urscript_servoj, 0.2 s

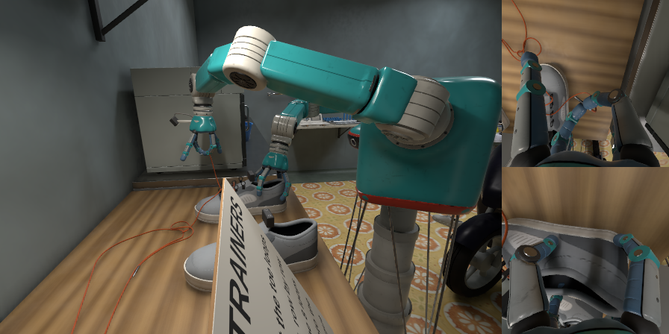R joints 92 8 -82 86 80 -58 -73, 370 172 54, 9 39 -92, -99 16 -3, 91, tips 0 -57 123, 59 0 123, 0 48 123, -54 0 123. L joints 107 40 -104 64 -64 79 29, 587 200 165, 5 5 -100, 99 -16 4, 0, tips 0 5 111, 84 0 118, 0 -7 112, -76 0 122. Torso joints 458. Base. Camera 100 817 364, 43 -85 -30, -89 -45 -3
servoj([1.6038, 0.1361, -1.4393, 1.4950, 1.3937, -1.0132, -1.2658]) # right
rq_move(70) # right
set_thumb([0.000, -0.057, 0.123]) # right
set_index([0.059, 0.000, 0.123]) # right
set_middle([0.000, 0.048, 0.123]) # right
set_ring([-0.054, 0.000, 0.123]) # right
servoj([1.8667, 0.7017, -1.8173, 1.1088, -1.1220, 1.3722, 0.5140]) # left
rq_move(255) # left
set_thumb([0.000, 0.005, 0.111]) # left
set_index([0.084, 0.000, 0.118]) # left
set_middle([0.000, -0.007, 0.112]) # left
set_ring([-0.076, 0.000, 0.122]) # left
set_torso([0.458])
set_base([0.000, 0.000, 0.0000])

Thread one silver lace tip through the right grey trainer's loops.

servoj([1.5992, 0.1368, -1.4373, 1.4905, 1.4010, -1.0117, -1.2723]) # right
rq_move(100) # right
set_thumb([0.000, -0.020, 0.117]) # right
set_index([0.012, -0.012, 0.114]) # right
set_middle([-0.002, 0.013, 0.113]) # right
set_ring([-0.006, -0.011, 0.109]) # right
servoj([1.7797, 0.7092, -1.8453, 0.9933, -1.0749, 1.3521, 0.7233]) # left
rq_move(254) # left
set_thumb([0.000, -0.011, 0.095]) # left
set_index([0.085, 0.000, 0.118]) # left
set_middle([0.000, 0.018, 0.085]) # left
set_base([0.000, 0.000, -0.0003])
